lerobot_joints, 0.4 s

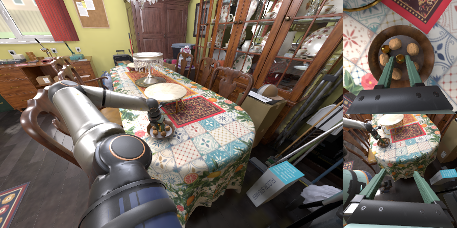R joints 82 36 -38 104 -71 88 3, 402 -49 348, 5 77 -64, 95 -24 -21, 80. L joints 64 118 -88 117 -106 52 47, 257 579 23, 24 23 -94, 63 -77 -3, 32. Torso joints 237. Camera 80 78 514, 37 73 -58, 89 -45 0
{"right_j1.pos": 81.7, "right_j2.pos": 35.7, "right_j3.pos": -38.2, "right_j4.pos": 103.8, "right_j5.pos": -70.5, "right_j6.pos": 88.5, "right_j7.pos": 3.1, "right_grip.pos": 100, "left_j1.pos": 63.9, "left_j2.pos": 117.6, "left_j3.pos": -88.5, "left_j4.pos": 116.8, "left_j5.pos": -106.0, "left_j6.pos": 52.0, "left_j7.pos": 47.1, "left_grip.pos": 40, "t1.pos": 237.5}

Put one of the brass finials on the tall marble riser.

{"right_j1.pos": 81.7, "right_j2.pos": 35.7, "right_j3.pos": -38.2, "right_j4.pos": 103.8, "right_j5.pos": -70.5, "right_j6.pos": 88.5, "right_j7.pos": 3.1, "right_grip.pos": 100, "left_j1.pos": 63.9, "left_j2.pos": 117.7, "left_j3.pos": -88.5, "left_j4.pos": 117.0, "left_j5.pos": -106.1, "left_j6.pos": 51.9, "left_j7.pos": 47.3, "left_grip.pos": 36, "t1.pos": 237.5}
